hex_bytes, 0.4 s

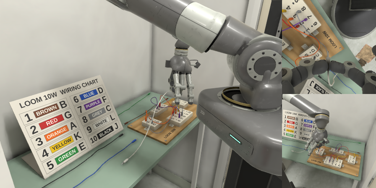R 162 351 854, -8 99 -11, 23 -9 -97, 1, tips 0 -15 158, 30 94 177, 0 10 161, -30 94 177. Base. Camera 562, 0 38 92, 100 -1 0

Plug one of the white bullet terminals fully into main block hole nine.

AA25A470186C50796BFFF80080080080080E7FF800800800800800800800800800
